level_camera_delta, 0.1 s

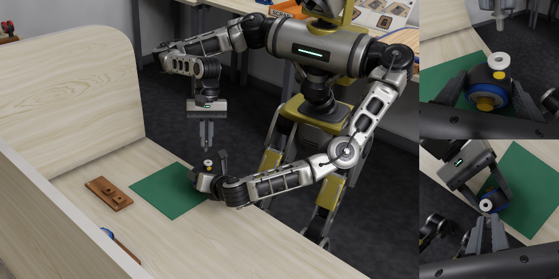R 1 696 1088, 1 95 -31, -100 -1 -4, 9. L -9 794 1056, -41 38 83, 90 34 28, 68. Camera 835, 1 53 85, 100 -2 0

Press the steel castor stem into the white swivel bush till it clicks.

R503501501500499500491 L500501500500500500488
